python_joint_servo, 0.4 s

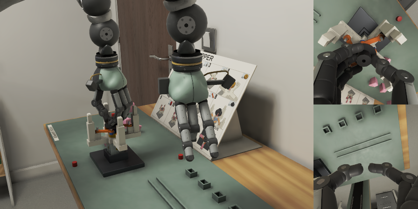R joints 122 48 -125 110 -73 16 -107, 501 -288 183, 0 0 -100, -26 -97 0, 8, tips 0 -13 129, 23 103 129, 0 12 131, -23 101 130. L joints 108 11 -108 111 -70 11 137, 429 3 145, 0 0 -100, -62 79 0, 21, tips 0 17 143, 23 -13 145, 0 -22 147, -23 -12 145. Torso joints 780. Base. Camera 172 -856 479, 40 86 -32, 90 -43 -4
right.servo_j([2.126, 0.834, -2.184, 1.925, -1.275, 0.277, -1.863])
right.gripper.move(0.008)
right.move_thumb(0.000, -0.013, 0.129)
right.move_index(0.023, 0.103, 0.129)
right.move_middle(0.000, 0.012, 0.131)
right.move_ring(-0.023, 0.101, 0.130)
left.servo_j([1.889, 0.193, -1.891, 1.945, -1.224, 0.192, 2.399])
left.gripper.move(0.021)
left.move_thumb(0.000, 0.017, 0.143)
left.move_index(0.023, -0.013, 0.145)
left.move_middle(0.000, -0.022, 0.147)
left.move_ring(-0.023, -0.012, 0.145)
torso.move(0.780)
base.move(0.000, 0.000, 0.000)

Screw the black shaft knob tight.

right.servo_j([2.129, 0.835, -2.184, 1.925, -1.276, 0.279, -1.863])
right.move_ring(-0.023, 0.103, 0.130)
left.servo_j([1.970, 0.166, -1.980, 1.946, -1.117, 0.246, 1.498])
left.gripper.move(0.006)
left.move_thumb(0.000, 0.009, 0.141)
left.move_index(0.023, -0.011, 0.145)
left.move_middle(0.000, -0.009, 0.144)
left.move_ring(-0.023, -0.010, 0.145)
torso.move(0.779)
